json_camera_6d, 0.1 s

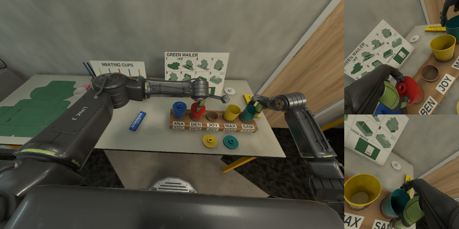R 451 -20 648, 0 58 82, 26 -79 56, 84, tips 15 -3 124, 24 97 126, 6 97 125, -10 40 66, -21 39 59. L 151 -48 635, -1 59 81, -36 75 -55, 41, tips 15 -17 124, 23 -71 125, 6 -75 126, -10 -41 62, -22 -40 56. Base. Head 3 54. Camera 632, 0 -59 -81
{"right": {"position": [0.451, -0.020, 0.648], "rotation": [-0.966, -0.213, 0.149, 0.260, -0.789, 0.557], "gripper": 0.084, "thumb": [0.015, -0.003, 0.124], "index": [0.024, 0.097, 0.126], "middle": [0.006, 0.097, 0.125], "ring": [-0.010, 0.040, 0.066], "little": [-0.021, 0.039, 0.059]}, "left": {"position": [0.151, -0.048, 0.635], "rotation": [0.931, 0.300, -0.208, -0.365, 0.748, -0.555], "gripper": 0.041, "thumb": [0.015, -0.017, 0.124], "index": [0.023, -0.071, 0.125], "middle": [0.006, -0.075, 0.126], "ring": [-0.010, -0.041, 0.062], "little": [-0.022, -0.040, 0.056]}, "base": [0.000, 0.000, 0.000], "head": [0.051, 0.941]}

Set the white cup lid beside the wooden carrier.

{"right": {"position": [0.451, -0.033, 0.632], "rotation": [-0.966, -0.213, 0.149, 0.260, -0.789, 0.556], "gripper": 0.082, "thumb": [0.015, 0.000, 0.124], "index": [0.024, 0.095, 0.126], "middle": [0.006, 0.094, 0.125], "ring": [-0.010, 0.040, 0.066], "little": [-0.021, 0.039, 0.058]}, "left": {"position": [0.149, -0.058, 0.621], "rotation": [0.931, 0.300, -0.208, -0.364, 0.748, -0.555], "gripper": 0.046, "thumb": [0.015, -0.013, 0.124], "index": [0.024, -0.078, 0.125], "middle": [0.007, -0.077, 0.126], "ring": [-0.010, -0.042, 0.064], "little": [-0.022, -0.040, 0.058]}, "base": [0.000, 0.000, 0.000], "head": [0.050, 0.941]}
